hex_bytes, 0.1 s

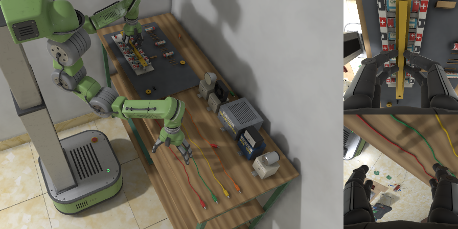R 71 1114 681, 6 99 -10, 92 -9 -38, 126, tips 18 -74 147, 18 74 147, -18 74 147, -18 -74 147. L -140 1125 1352, -1 100 0, 88 1 48, 8, tips 18 12 145, 18 -13 146, -18 -10 145, -18 14 146. Base. Camera 1206, 5 78 62, 100 -6 0

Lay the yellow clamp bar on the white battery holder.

8008008008008008000008008008008008008008008008008008008007FD804835800800800FFF800800800800800800800800800800800800800800800
